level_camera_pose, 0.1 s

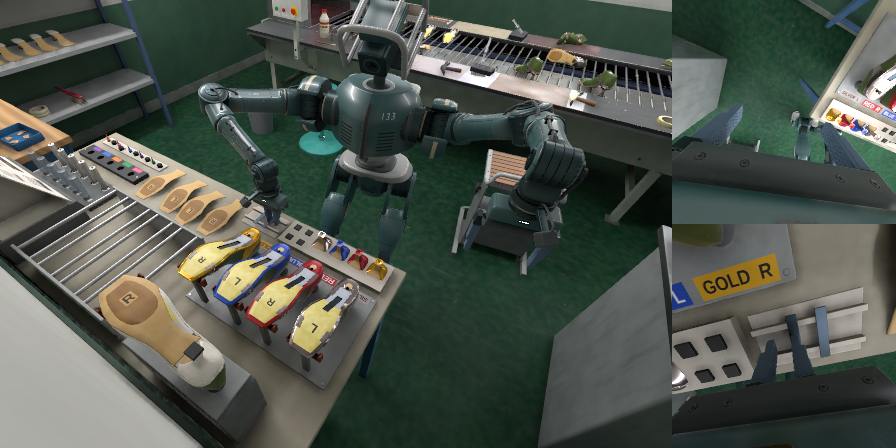R -192 791 765, 0 100 0, -84 0 54, 20. L 336 493 402, 0 100 0, -94 0 35, 110. Base. Camera 1620, 2 72 69, 100 -3 0
R452698441500600500416500554020 L584623350500600500406500535110 B500500500

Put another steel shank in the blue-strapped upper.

R452695441500600500416500554020
